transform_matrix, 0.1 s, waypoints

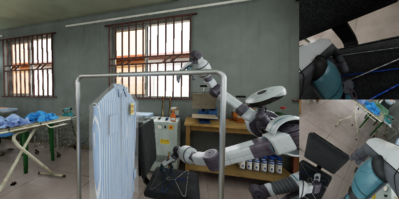R 745 -214 1382, -13 1 -99, 99 0 -13, 119, tips 21 -14 152, 30 130 154, 6 130 155. L 917 -155 476, -1 0 -100, -89 -46 1, 9, tips 24 -37 133, 26 -80 135, 8 -54 92. Camera 710 1269 1247, 25 -97 -4, -97 -25 1
right matrix: 0.000 0.992 -0.128 0.745 1.000 0.001 0.006 -0.214 0.006 -0.128 -0.992 1.382; gripper: 0.119; thumb: 0.021 -0.014 0.152; index: 0.030 0.130 0.154; middle: 0.006 0.130 0.155
left matrix: 0.460 -0.888 -0.006 0.917 -0.888 -0.460 -0.003 -0.155 0.000 0.007 -1.000 0.476; gripper: 0.009; thumb: 0.024 -0.037 0.133; index: 0.026 -0.080 0.135; middle: 0.008 -0.054 0.092

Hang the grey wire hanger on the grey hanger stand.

right matrix: 0.000 0.992 -0.128 0.744 1.000 0.001 0.006 -0.214 0.006 -0.128 -0.992 1.382
left matrix: 0.460 -0.888 -0.001 0.917 -0.888 -0.460 -0.004 -0.156 0.003 0.002 -1.000 0.469; index: 0.026 -0.079 0.135; middle: 0.008 -0.053 0.092
